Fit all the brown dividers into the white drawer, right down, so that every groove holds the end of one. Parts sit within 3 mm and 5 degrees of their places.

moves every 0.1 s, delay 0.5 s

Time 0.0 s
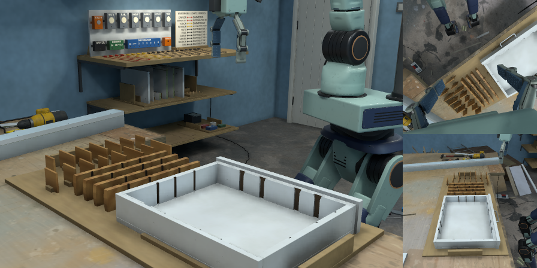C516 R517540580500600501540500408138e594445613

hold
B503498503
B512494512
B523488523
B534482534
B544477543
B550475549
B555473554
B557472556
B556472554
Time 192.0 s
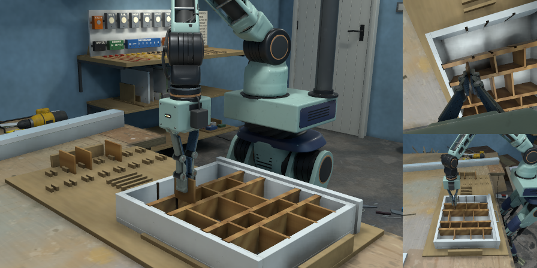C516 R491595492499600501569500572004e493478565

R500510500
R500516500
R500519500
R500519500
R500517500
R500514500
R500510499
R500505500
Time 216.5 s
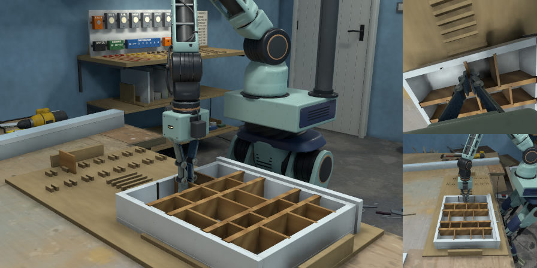C516 R490608519499600501570500572004e492471576

hold
hold
hold
R500500500500500500518
hold
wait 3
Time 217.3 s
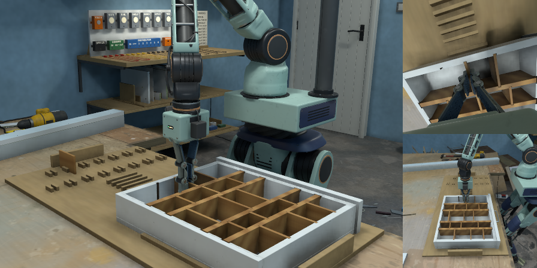C516 R490608519499600500570500572004e492471576

hold
R500497500
R500490500
R499481501
R496472503
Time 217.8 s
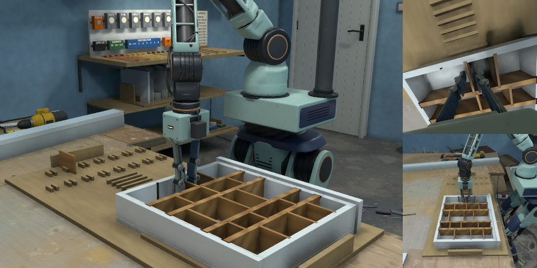C516 R490608519499600500570500572024e492471576

R488470509
R476479518
R464490526
R454497533
R449499537
R446500540
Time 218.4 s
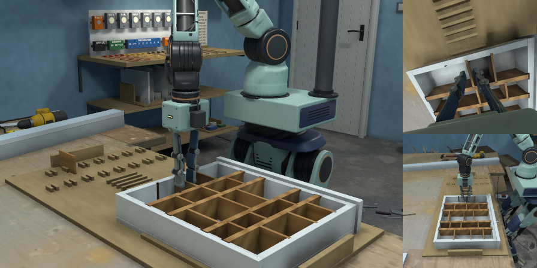C516 R489598519499600500570501572024e495465583

R446500539e484508530
R447500538e484510529
R446500539
R446501539
R446501540
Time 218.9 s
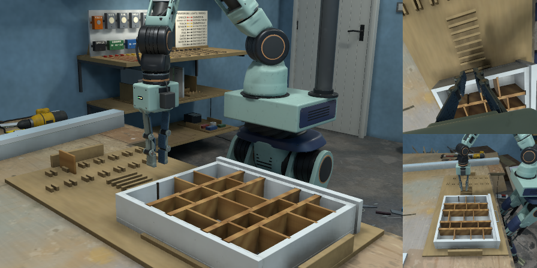C516 R466594536500600500570500571024e489465598

R448500539
R446500539
R447501538
R452504535
R461508529e486523512
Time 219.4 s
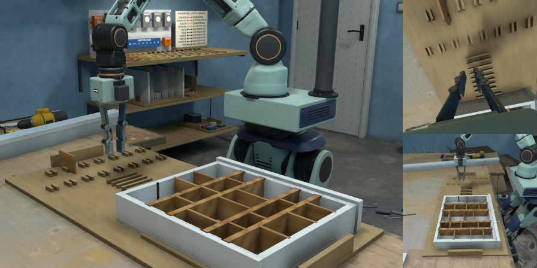C516 R437594557500600500570499572024e480472613

R471511521
R482512512
R491511505
R497507501
R500503500
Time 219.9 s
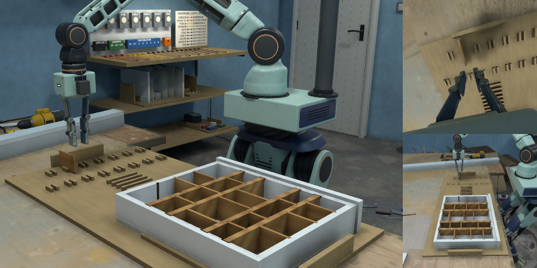C516 R410595577501600501570499572024e471484621

hold
R500500500
hold
hold
hold
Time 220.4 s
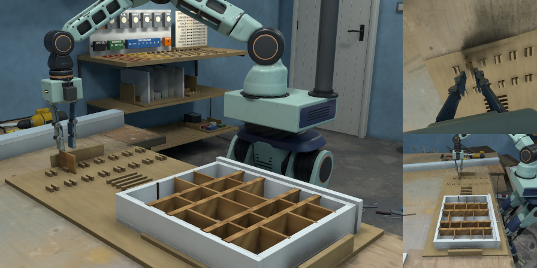C516 R403600582500600501570499572024e469489622

R500507500
R500513500
R500518499
R500519499
R500517500
R500512500
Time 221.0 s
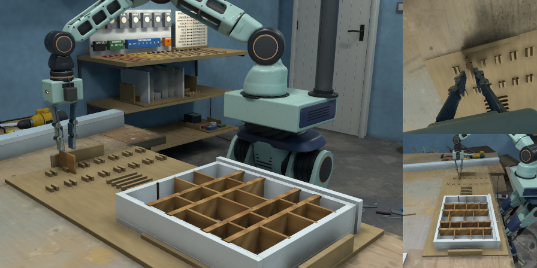C516 R403601582500600501570500572024e468490622

R500506500500500500500
R500503500500500500476
hold
hold
hold
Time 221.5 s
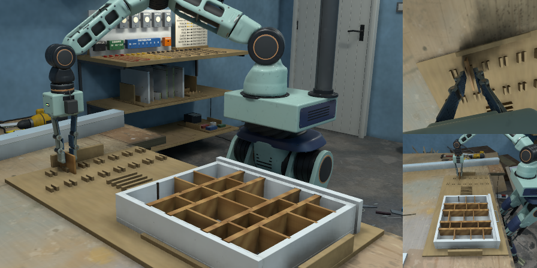C516 R403610581500600501570499572024e466494621

hold
hold
R500498500
R500490500
R500478500
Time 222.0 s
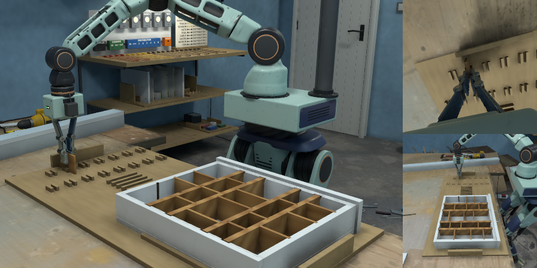C516 R403611581500600501570499571005e466495621

R500464500
R503455498
R511456490
R521463480e515476496
R533476468
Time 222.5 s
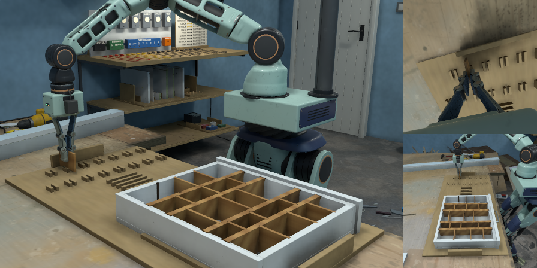C516 R403608581500600501570500572004e466493621

R542488460
R547496454
R550499453
R551500453
R549500453500500499500e510490477
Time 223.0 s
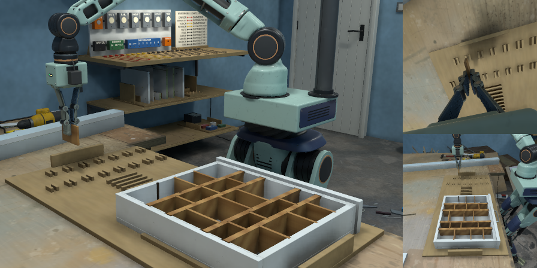C516 R411586573499600501570500571004e476478620

R550500452e508493476
R549500453
R550500453
R551500452
R549500454
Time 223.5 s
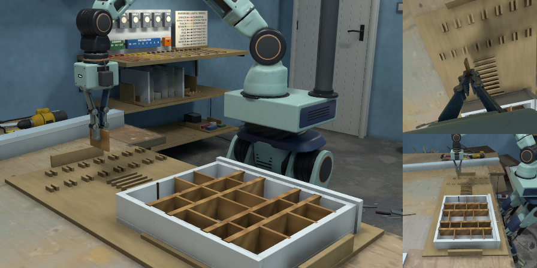C516 R438585548499600501570500571004e484469607

R547500456
R540501463
R532503470e504506480
R519504481e500506487
R510505490
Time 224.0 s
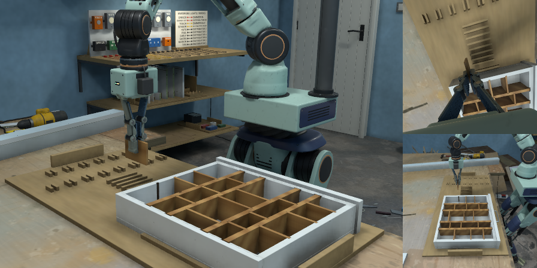C516 R466585523499600501570500571004e490466591

R503504496
R501503499
hold
hold
hold
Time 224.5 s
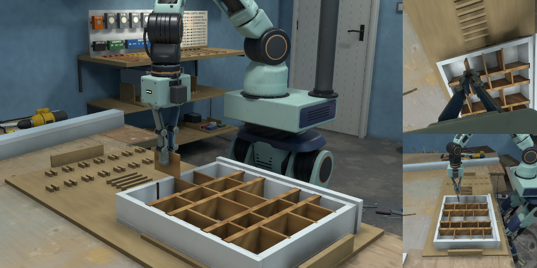C516 R480587509500600501570499571004e492468581

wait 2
R500508501
R499515501
R500515500
R500511500
R500508501
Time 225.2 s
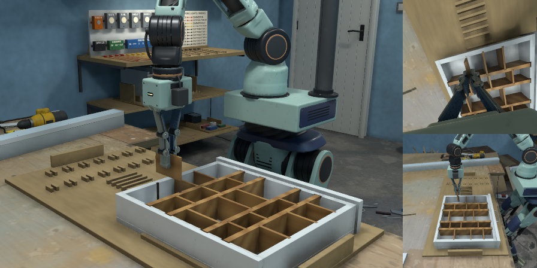C516 R481587509500600501570500571004e492469580

R500504500
R501502500
hold
R500500500
R499500499
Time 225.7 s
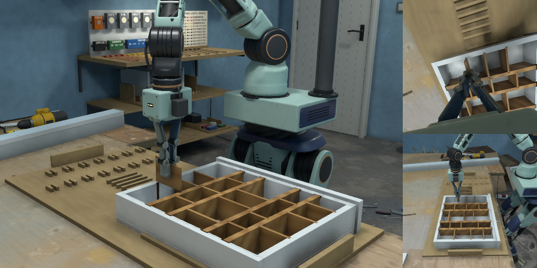C516 R481594509500600501570499571004e490471578

R500501500
R500501501
hold
R499500499
R499501499
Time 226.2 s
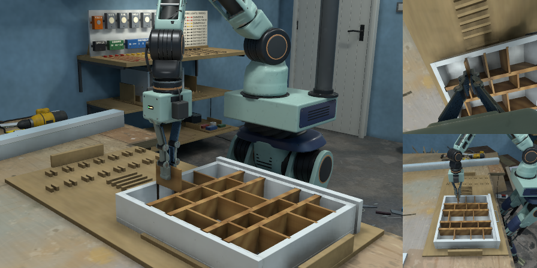C516 R481595509500600501570500571004e490472578

R500501500
hold
hold
hold
R500505500
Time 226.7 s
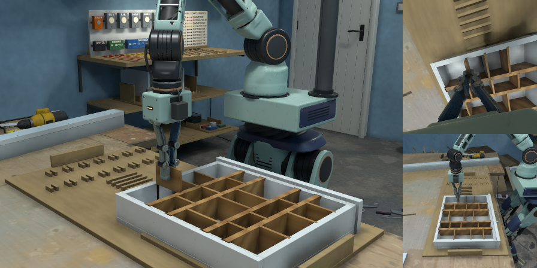C516 R481595509500600501570499571004e490472578

R500510500
R500516500
R500520500
R500520500
R500518500
R500512500
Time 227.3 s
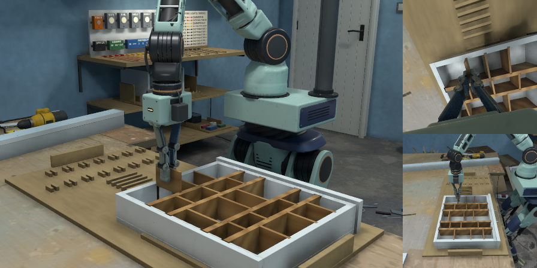C516 R481597509500600501570500571004e489473577

R500509500
R500506500
R500503500
R500503500
hold
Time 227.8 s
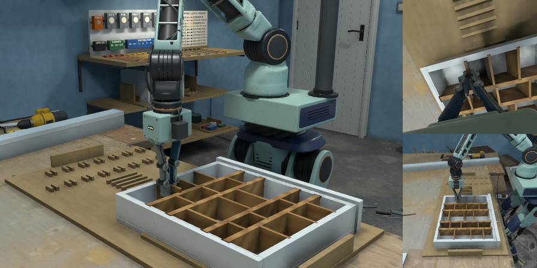C516 R481607509500600501570499571004e487478573

hold
R500500500
hold
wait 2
R500500500500500500520
hold
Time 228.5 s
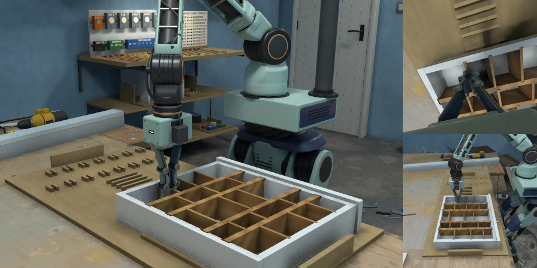C516 R481608509500600501570500571004e487478572

hold
hold
hold
hold
R500497500
R500489500
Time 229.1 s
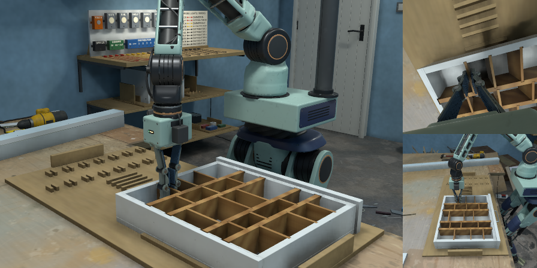C516 R481608509500600501570500571020e487478572

R501478502
R503465506
R508456512500500500540
R516452523500500500540
R521455531501500500540
R522463534501500500540
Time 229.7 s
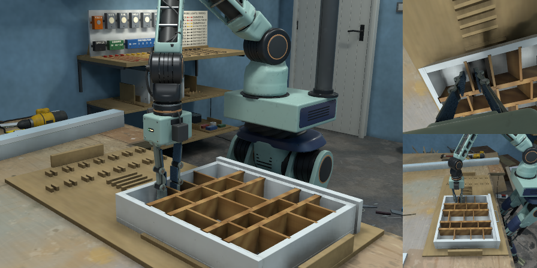C516 R481605509500600501570500571026e489475575

R520474530501500499540
R514487520501500499537
R507496511
R503500504
hold
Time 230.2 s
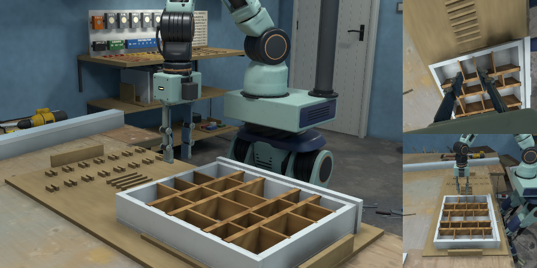C516 R488581520499600500570501571055e503457591

hold
hold
hold
hold
hold
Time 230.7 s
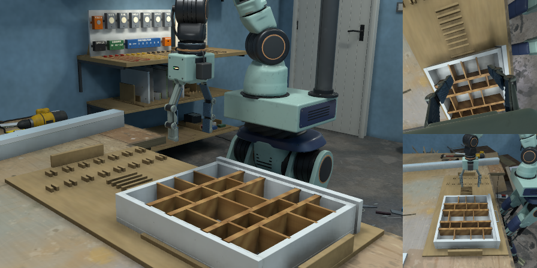C516 R493576528499600501570500571099e509453596

hold
hold
hold
hold
hold
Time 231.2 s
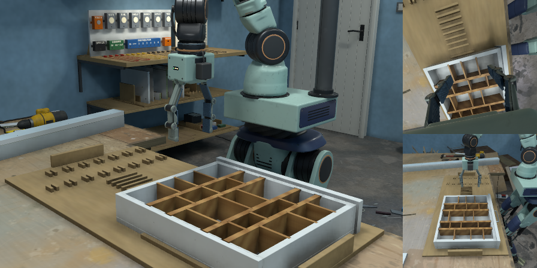C516 R493576528499600501570500571099e508453595

hold
hold
hold
hold
hold
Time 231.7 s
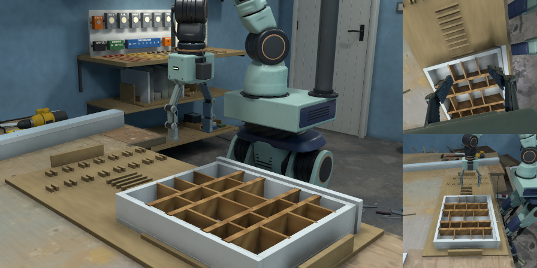C516 R493576528499600501570500571099e508453595

done
